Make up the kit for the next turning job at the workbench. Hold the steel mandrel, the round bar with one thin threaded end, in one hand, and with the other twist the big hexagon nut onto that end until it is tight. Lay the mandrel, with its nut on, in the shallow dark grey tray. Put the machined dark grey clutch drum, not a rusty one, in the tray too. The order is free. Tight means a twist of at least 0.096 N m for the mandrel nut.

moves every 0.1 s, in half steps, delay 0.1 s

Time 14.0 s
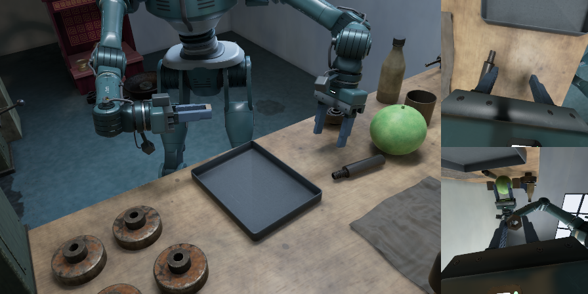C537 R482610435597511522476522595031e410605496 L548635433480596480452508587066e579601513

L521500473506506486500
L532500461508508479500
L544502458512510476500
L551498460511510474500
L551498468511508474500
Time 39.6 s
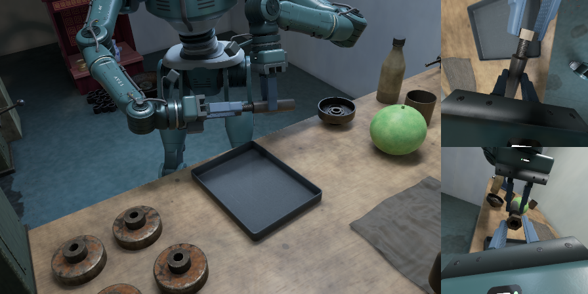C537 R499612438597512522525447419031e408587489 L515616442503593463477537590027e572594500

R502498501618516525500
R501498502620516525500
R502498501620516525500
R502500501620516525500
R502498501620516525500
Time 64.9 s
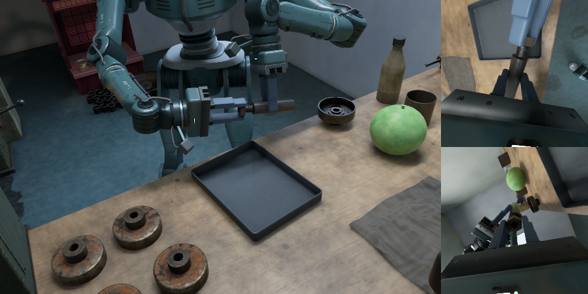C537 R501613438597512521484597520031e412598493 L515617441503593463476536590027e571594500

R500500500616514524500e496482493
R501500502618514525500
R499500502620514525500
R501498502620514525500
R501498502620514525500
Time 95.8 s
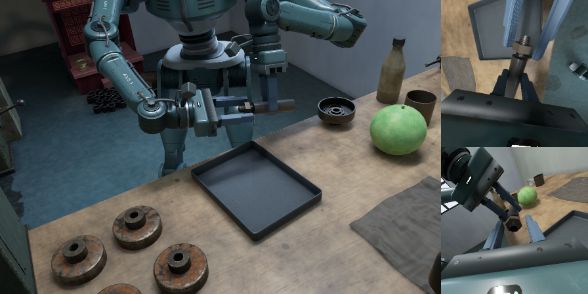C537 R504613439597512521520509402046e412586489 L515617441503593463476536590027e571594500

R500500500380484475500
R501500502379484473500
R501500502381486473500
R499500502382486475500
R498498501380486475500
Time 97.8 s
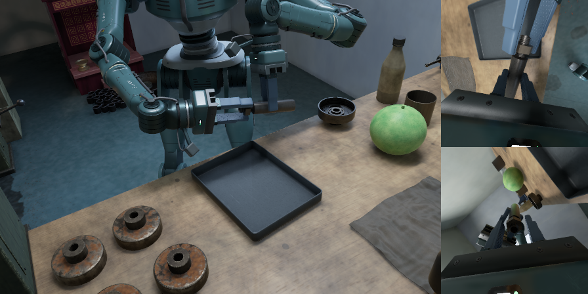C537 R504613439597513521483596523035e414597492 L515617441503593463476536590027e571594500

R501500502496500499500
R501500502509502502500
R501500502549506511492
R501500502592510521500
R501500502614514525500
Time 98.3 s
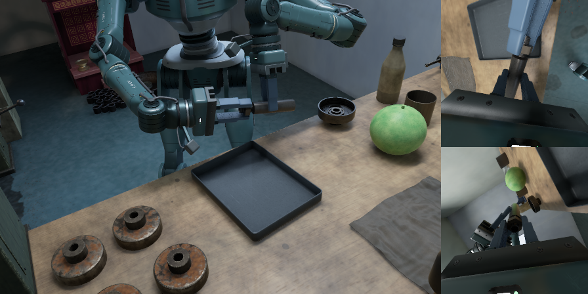C537 R504613439597512521480589540030e414596492 L515617442503593463476536590027e571594500

R501500502620514525500e499486496
R501498502620514525500
R500498500620514525500
R500498500620516525500
R500498500620516525500
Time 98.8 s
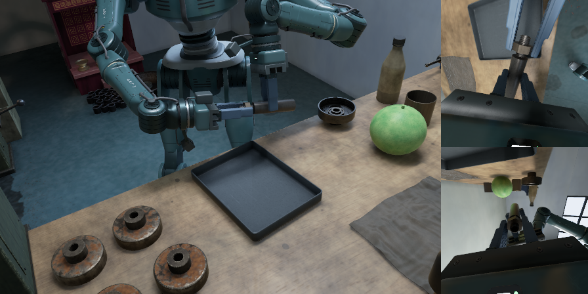C537 R504613439597512522478500597030e414593491 L515617441503593463475536590027e571594500

R500498500618516525500
R502498499618516525500
R502498499620516525500
R502498499620516525500
R500498500620516525500e498486494
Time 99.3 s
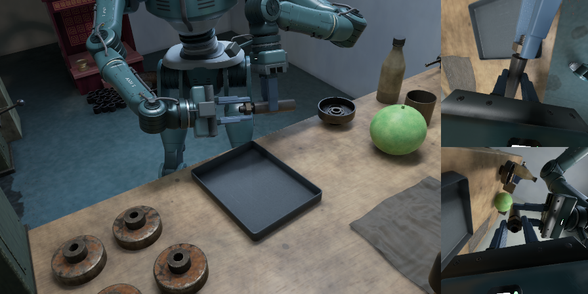C537 R505613439597512522501411545030e413591490 L515617441504593463475537590027e571594500

R500500500620516525500
R499500498620516525500
R501500498620516525500
R501500498620516525504
R502500499618518525500
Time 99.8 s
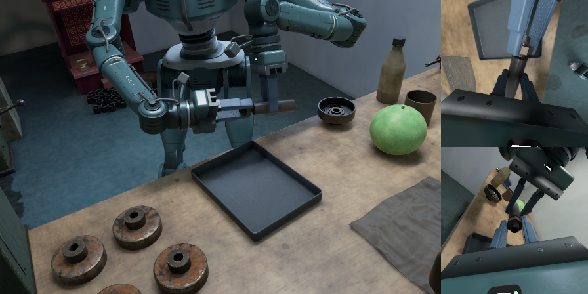C537 R505613439597512522522416450030e414589490 L515617441504593463476537590027e571594500

R500500500618518525500
R500500500620516525500
R501500498620516525500
R502500499619516527500e501482496
R502500499619516527500
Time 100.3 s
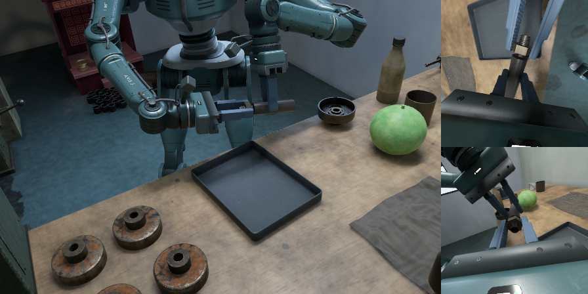C537 R505613439597511522520511403030e413587489 L515617441503593463476536590027e571594500

R502500501620516525500
R502500501620516525500
R501500502620514525500
R501500502620514525500
R501500502611512523516
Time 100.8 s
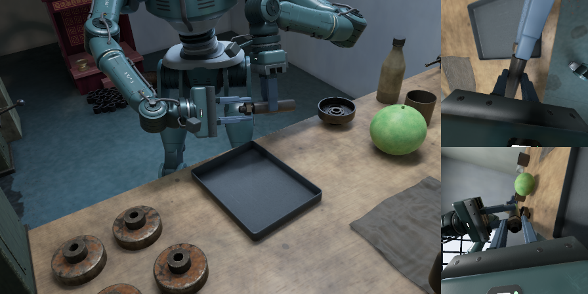C537 R505613439597512521496594465029e413583488 L515617442503593463476536590027e571594500

R501498502571508514500
hold
R500500500504502501500
hold
R500500500500500500500
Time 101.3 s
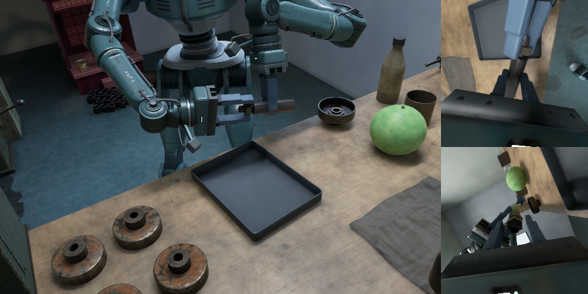C537 R505613439597512521484597518045e414582488 L515617441503593463476536590027e571594500

hold
hold
R499500502451494489500e499496498
R499500502402488479500
R500498500382486475500
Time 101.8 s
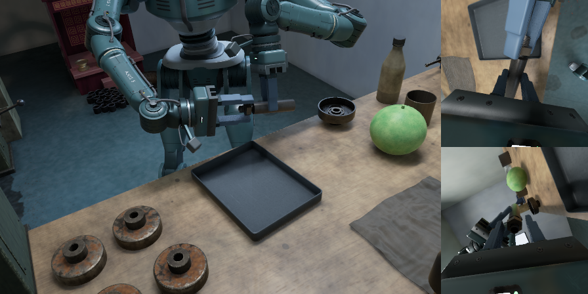C537 R505613439597512521486599506045e414582488 L515617441503593463476536590027e571594500

R500500500380486475500
R498500501380486475500
R498500501380484475500
R498500501380484475500
R501500502380486475500
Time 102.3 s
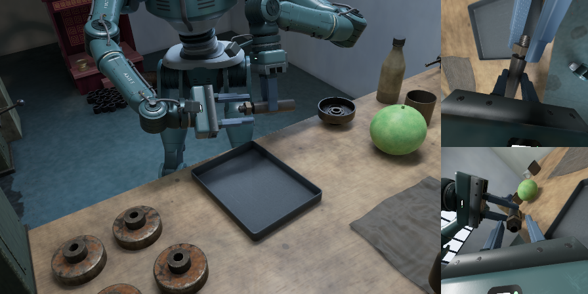C537 R505613439597512521512551415045e413585489 L515617441503593463476536590027e571594500

R500498500380486475500
R500498500380484475500
R500498500380484475500
R501500502382486475500e498506501
R499500502381486473500
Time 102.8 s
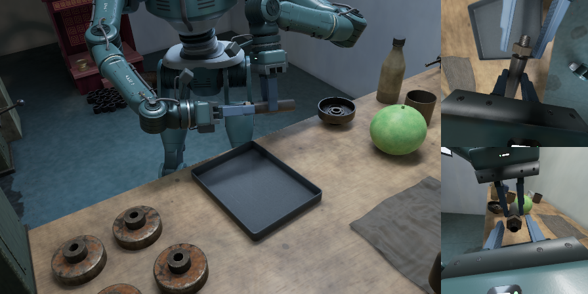C537 R505613439597512521524437427045e413588490 L515617441503593463476536590027e571594500

R498500501379484473500
R500500500380486475500
R501500502380486475500
R499500502380486475500
R500500500380484475500
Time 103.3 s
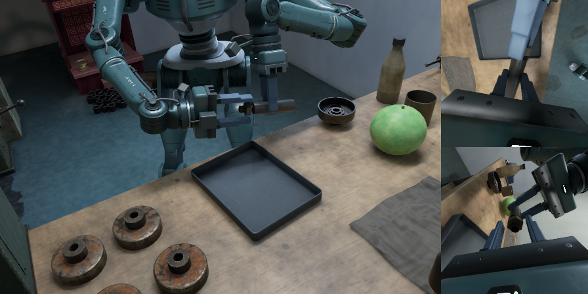C537 R505613439597512522506404526045e413591490 L515617441503593463476536590027e571594500

R500498500382484475500
R501500502382484475500
R498500501379486473500
R500500500379486473500e498504501
R500500500380486475500
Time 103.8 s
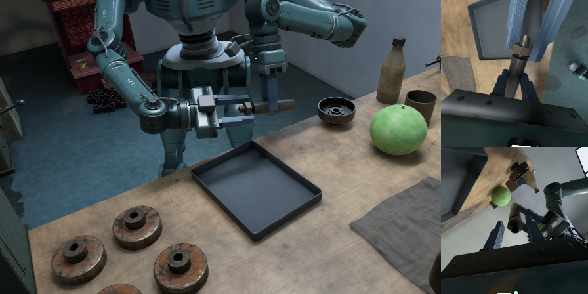C537 R505613439597512522483469593045e414593491 L515617441503593463476536590027e571594500

R500498500380486475500
R499500502380484475500
R501500502380484475500
R501498502380484475500
R500500500389486477479
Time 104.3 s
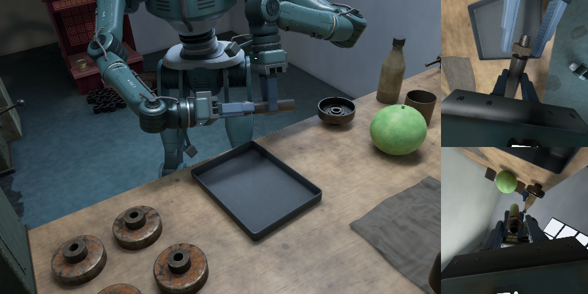C537 R505613439597513521476572566045e414595492 L515617441503593463476536590027e571594500

R498500501428490484500
R500500500473496493500
hold
R499500502509502502500
R499500502549506511500
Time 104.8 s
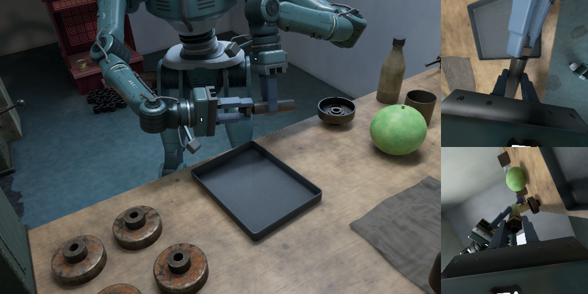C537 R505613439597512521484597518031e414597492 L515617442503593463476536590027e571594500

R501500502592510521490
R501500502616514524500
R501500502618514525500
R499498502620514525500e498486494
R501498502620516525500
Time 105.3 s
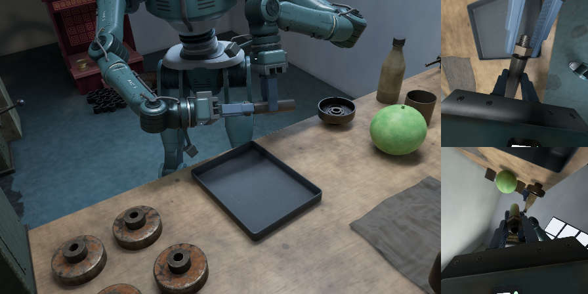C537 R505613439597513522475553581031e414595492 L515617442503593463476536590027e571594500

R500498500620516525500
R500498500620516525500
R500500500620516525500
R500498500619516523500
R500498500619516523500 L499496502499498502500
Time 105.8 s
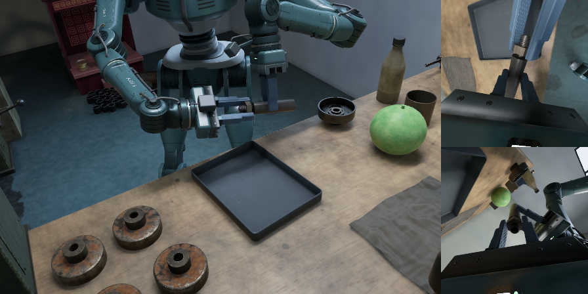C537 R505613440597513523487447584031e414592491 L515617441503593463476536590027e571594500

R502498499620516525500
R501500498620516525500
R501500498618518525500e494486495
R499500498618518525500
R499498498620518525500
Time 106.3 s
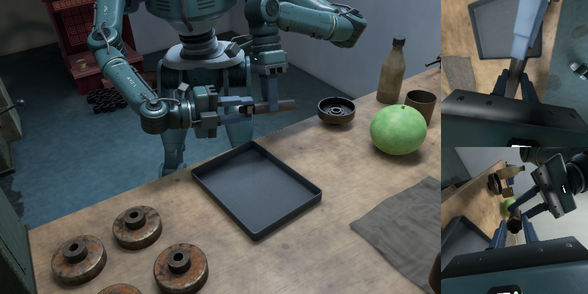C537 R505613440597512523514401492031e414590490 L515617441504593463476537590027e571594500

R501500498620518525500
R501500498620518525500
R501500498620518525500
R501500498620518525500
R502500499618518525500
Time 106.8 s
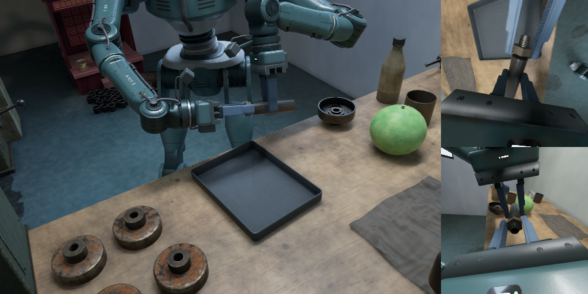C537 R505613440597512522524478406031e414587489 L515617441503593463476537590027e572594500

R502500499618518525500
R502502499620516525500
R502502499620516525500e506484498
R502500499618516525500
R500500500619516527500 L500492500
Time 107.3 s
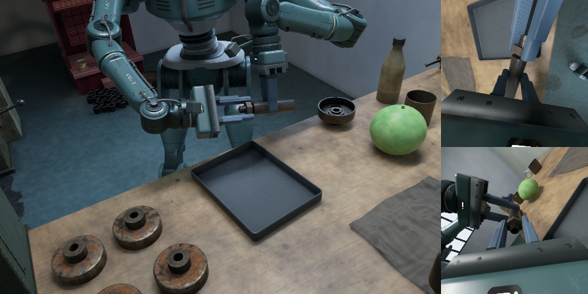C537 R505613440597512522505577437031e414583488 L515617442503593463476536590027e572594500

R502500501621516527500
R502500501611516523515
R501500502571510514500
R500500500527504507500
hold
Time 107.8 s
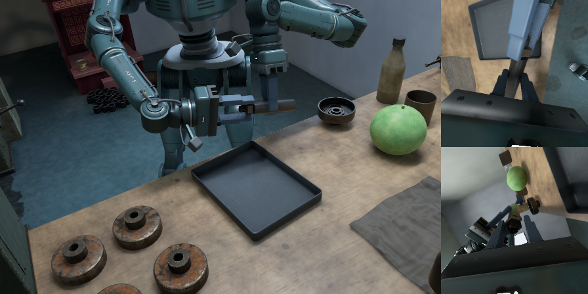C537 R506613440597512521484597518046e415582488 L515617441503593463475537590027e572594500

hold
hold
R498498501451494489500
R498498501404488478500
R500500500382486475500
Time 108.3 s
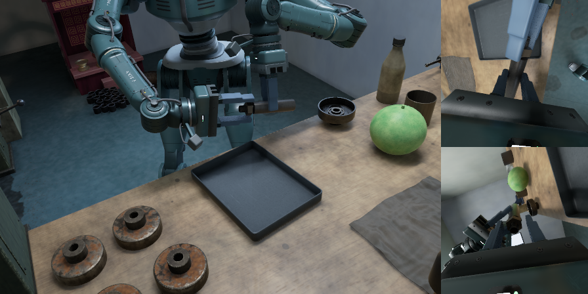C537 R506613439597513521488599495046e415582488 L515617441503593463475537590027e572594500

R500500500380486475500
R498500501380486475500
R498500501380484475500e501506502
R500500500380484475500
R501498502380484475500
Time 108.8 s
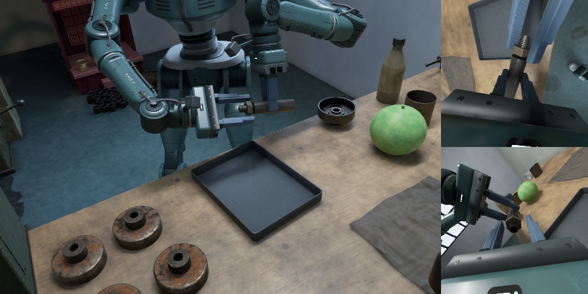C537 R506613439597512521517531406046e414585489 L515617441503593463475537590027e572594500

R498500501379486473500
R498498501379486473500 L498496501499500498500
R500500500382486475500
R501498502382484475500
R501500502380484475500 L501494502
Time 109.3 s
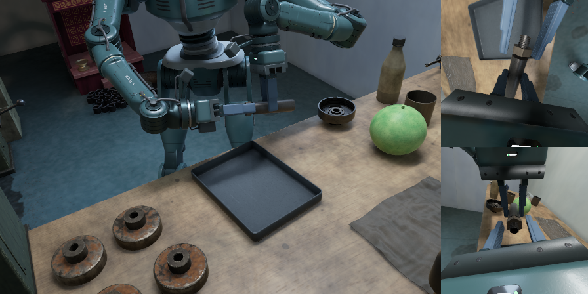C537 R505613439597512522523429434046e414589490 L515617441503593463475537590027e571594500

R500500500380486475500
R500500500379486473500e501504502
R500500500379486473500
R501500502380486475500
R499500502382486475500
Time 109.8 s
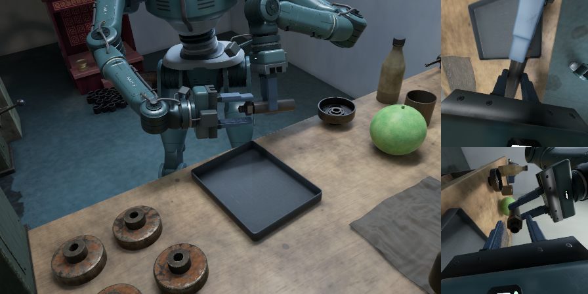C537 R506613439597512522503407537046e414591490 L515617441503593463475537590027e571594500

R498498501380484475500
R500500500380484475500
R501500502380486475500
R500500500381486473500
R498498501379484473500
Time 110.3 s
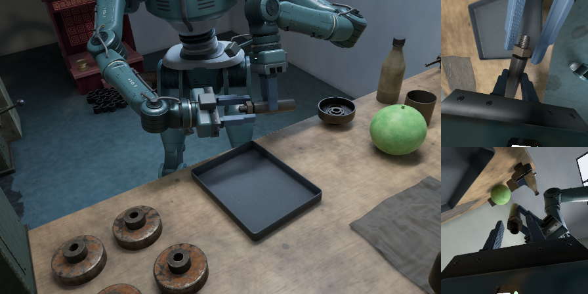C537 R505613439597512521480491597046e414594491 L515617441503593463475537590027e571594500

R501500502380484475500
R500500500380486475500
R500500500382486475500
R501500502380486475500e500504500
R501498502389486477479
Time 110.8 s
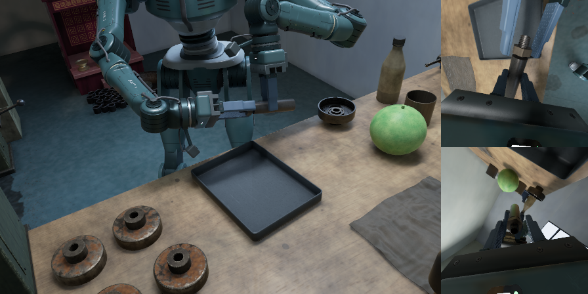C537 R506613439597512521477579558046e414596492 L515617441503593463475537590027e571594500

R498498501429490486500
R500500500473496493500
hold
R498500501507502502500
R498500501547506511500
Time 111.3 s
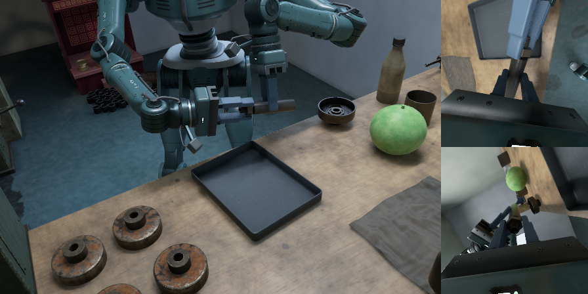C537 R506613439597512521483597520032e415596492 L515617442504593463476537590027e571594500

R500500500594512520500
R501500502616514524490
R501500502618514525500
R500498500620516525500
R500498500620516525500
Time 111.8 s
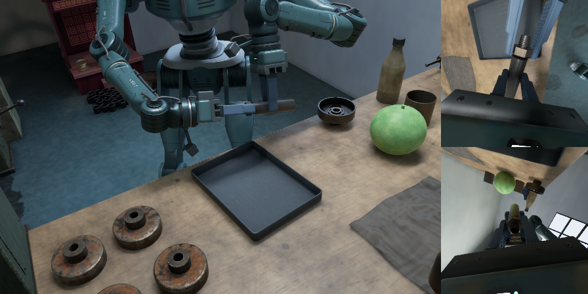C537 R506613440597513522475533591031e415594492 L515617441504593463476537590027e571594500

R500498500620516525500
R500498500620516525500e496488495
R500498500620518525500
R500500500620518525500 L499496502499498502500
R502498499618518524500
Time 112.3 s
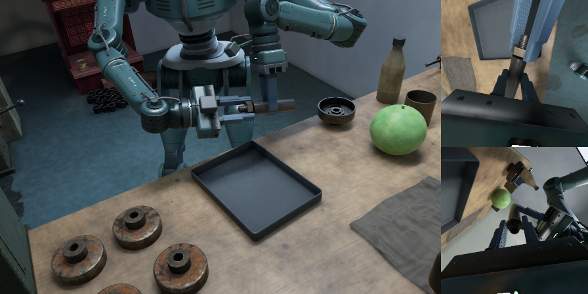C537 R506613440596513523490438578031e415592491 L515617441503593463476537590027e571594500

R501500498618518525500
R501500498620518525500 L500496500501498502500
R501500498620518525500
R501498498620516525500
R500498500620516525500
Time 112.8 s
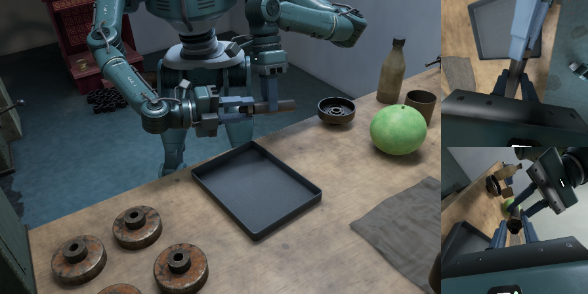C537 R506613440597512522516403481031e414590490 L515617441503593463476536590027e572594500

R500500500620516525500e495486497 L499494502
R500500500618516525500
R502500499618516525500
R502500499620516525500
R500500500620518525500
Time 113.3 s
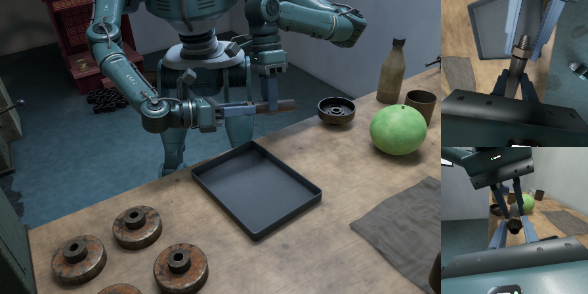C537 R506613440597512522524478406031e414587489 L515617442503593463476536590027e571594500

R500500500620518525500
R502500499620516525500
R502500499620516525500
R502500499618518525500
R500500500618518525500e499482496
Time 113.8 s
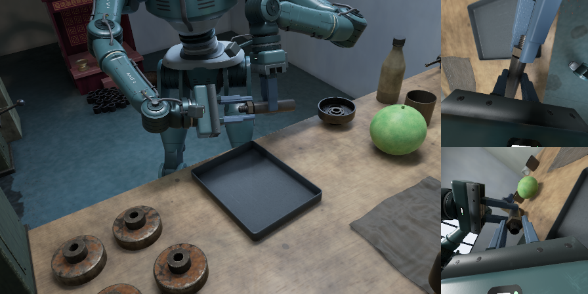C537 R506613440597513522504578437031e415585489 L515617442503593463476536590027e572594500

R502500499620516525500
R502500499611516523514
R502500501571510514500
R498498501527504507500
R500498500504502501500
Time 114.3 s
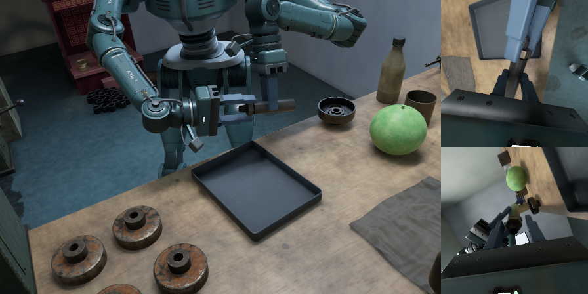C537 R506613440597512522484597518045e416582488 L515616441503593463475536590027e572594500

hold
hold
hold
R501500502453494491500 L501496502499502498500
R500500500409488481500
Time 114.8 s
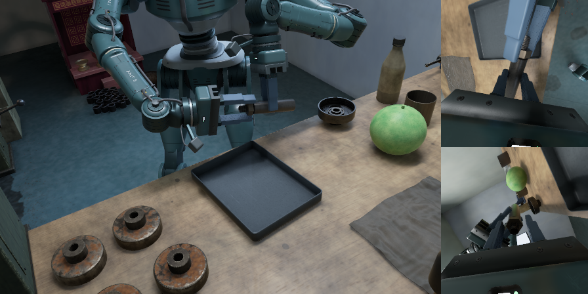C537 R506613440597513521486599506045e415582488 L515617442503593463475536590027e572594500

R498500501389486477500
R498500501388486475500
R500500500386486475500
R500500500387486477500
R500500500387486477500
